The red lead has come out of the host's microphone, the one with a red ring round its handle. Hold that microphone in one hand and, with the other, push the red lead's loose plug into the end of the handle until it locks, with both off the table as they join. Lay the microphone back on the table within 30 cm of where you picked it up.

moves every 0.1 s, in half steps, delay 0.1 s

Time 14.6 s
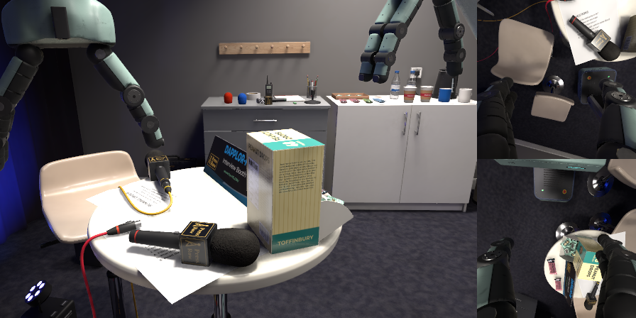C518 R571511401500600500408500460153t500408677i515590678m485590678e654451371 L449529360500600500592500540152t500592677i515409678m485409678e518460304

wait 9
R496500499500502500500 L500502502500502500500
R475508497498514502500t500504500i500497500m500497500 L498510509500510500500t500496500i500504500m500504500
R450516495497526503500t500507500i500493500m500493500 L495520515500518500500t500493500i500508500m500508500
R427522493495536503500t500510500i500490500m500490500 L491528523500524500500t500490500i500510500m500510500
R416524491495544505500t500510500i500489500m500489500 L490534529500530500500t500489500i500510500m500510500
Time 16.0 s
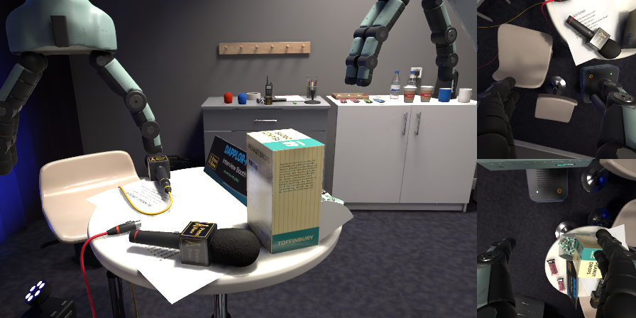C518 R562514400498600498403498477146t500415677i515583679m485583679e646454372 L448533363500600500596500529145t500585677i515417678m485417678e516461306

R412526492495548505500t500509500i500490500m500490500 L490536531500534500500t500491500i500510500m500510500
R412528492495548507500t500507500i500490500m500490500 L490538531500536500500t500493500i500511500m500511500
R412530492495548507500t500506499i500490499m500490499 L488538531500536500500t500494500i500511500m500511500
R414532490495548507500t500506499i500490499m500490499 L490538531500534500500t500494500i500511500m500511500
R416532491493550508500t500507500i500489500m500489500 L490538531500534502500t500493500i500511500m500511500
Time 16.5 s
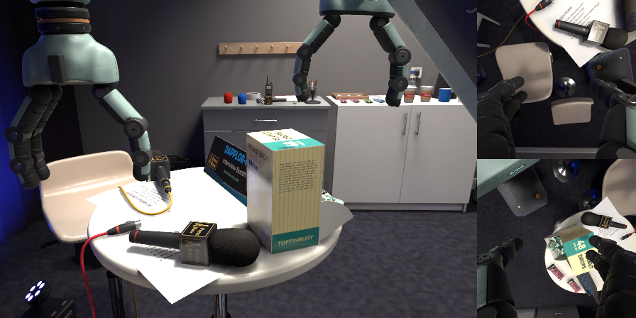C518 R538522398492600495403494522117t500427677i515567678m485567678e627462372 L445543371500600500600500496117t500573677i515433678m485433678e511466313

R419534493493550508500t500508500i500489500m500489500 L490538531500534500500t500493500i500511500m500511500
R421536493493550508500t500508500i500494500m500494500 L491538533500534500500t500492500i500504500m500504500
R421538495495550507500t500508500i500495500m500495500 L491538533502536500500t500492500i500504500m500504500
R425538494495550507500t500508500i500497500m500497500 L490536531502536500500t500491500i500503500m500503500
R429538493495550507500t500499500 L490536531500534500500t500501500i500502500m500502500
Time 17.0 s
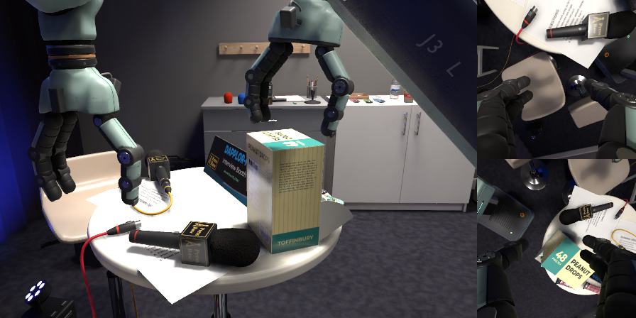C518 R516532396485599495424492564096t500439677i515557678m485557678e610473370 L442553380501600500593499464096t500561677i515443678m485443678e506472319

R432542496495550507500t500509501i500489500m500489500 L491538533500534502500t500491500i500511500m500511500
R434546498495550507500t500499500i500499500m500499500 L491540533500536502500t500500499i500502500m500502500
R438548497493550508500t500504500 L490538531500536500500t500496500
R440548497494550510500t500501499i500504500m500504500 L488536531500534500500t500499500
R443552500495550507500 L490538531500534500500t500498500
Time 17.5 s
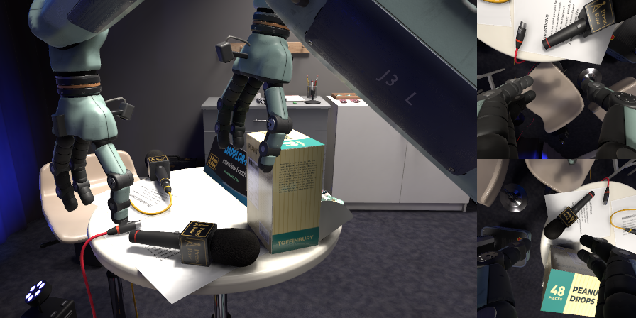C518 R499544395478598499462493592089t500442677i515554678m485554678e598485368 L439564388500600499576499435088t500557677i515447678m485447678e501480326

R447556499495550507500 L490538531502534502500
R451560500495550507500 L488538531502534502500i500499500m500499500
R455560500495550507500 L490536531500534500500
R458562503495548507500 L492534530500532500500
R464562504495546507500 L493530526500528500500
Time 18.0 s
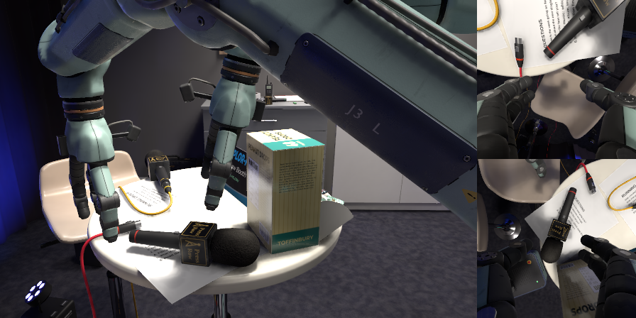C518 R485560395474597505508497600088t500444676i515554678m485554678e588498365 L437574397500600500552500415087t500556677i515446678m485446678e496489333

R472552504495536505500 L494524520500522500500
R482538502497526505500 L495518515500518502500
R490522502498516502500 L498510509500510502500
R496508499500506502500
hold
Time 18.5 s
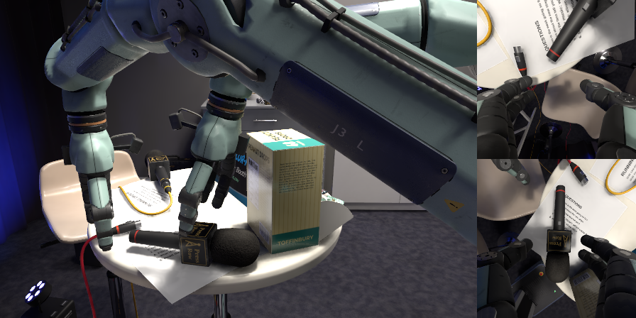C518 R481570396473596508529500596088t500444676i515554678m485554678e584505364 L435578400500600500540500408088t500556677i515446678m485446678e495493336

hold
R500500500500500500500
R500500500
hold
R502502502t500502500i500498500m500498500
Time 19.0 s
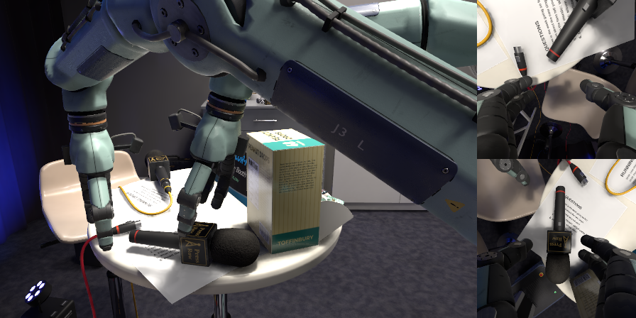C518 R481570395473596509529500596088t500444676i515554678m485554678e585504363 L435578400500600500540500408088t500556677i515446678m485446678e495493336

R501520506498498500500t500506500i500495500m500495500
R500542510498496500500i500491500m500491500
R500556510500496500500t500505500i500495500m500495500
R499556506500498500500t500505500i500495500m500495500
R500548502t500505500i500496500m500496500
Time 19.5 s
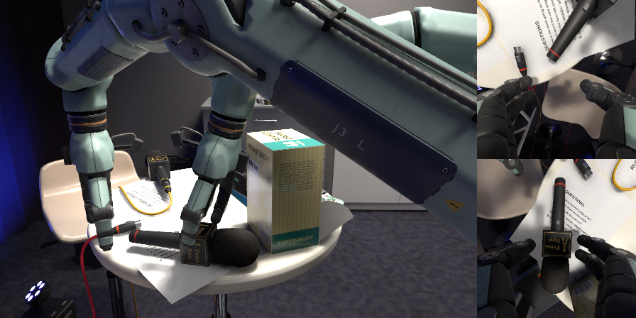C518 R481580397473596507527500596075t500450676i515547678m485547678e584507365 L435578400500600500540500408088t500556677i515446678m485446678e495493336

R500540500t500503500i500497500m500497500
R502524500t500510499i500491499m500491499
Rt500501500i500499500m500499500
R500498500
Rt500500501i500499501m500499501
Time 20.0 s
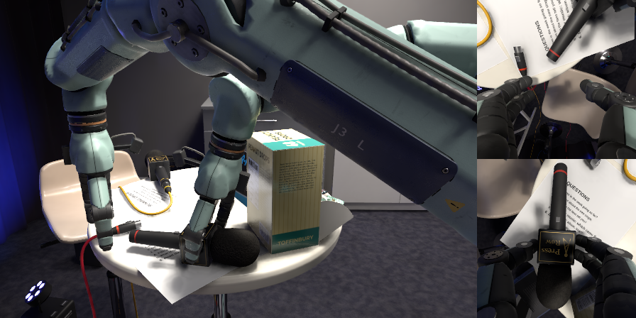C518 R481586397473596507527501596064t500456676i515542678m485542678e584507365 L435578400500600500540500408088t500556677i515446678m485446678e495493336

Rt500505500i500495500m500495500
Rt500505500i500495500m500495500
Rt500505500i500495500m500495500
Rt500505500i500495500m500495500
Rt500501500i500499500m500499500
Rt500512497i500491498m500491498
Rt500524493i500482495m500482495
Rt500532489i500475493m500475493
hold
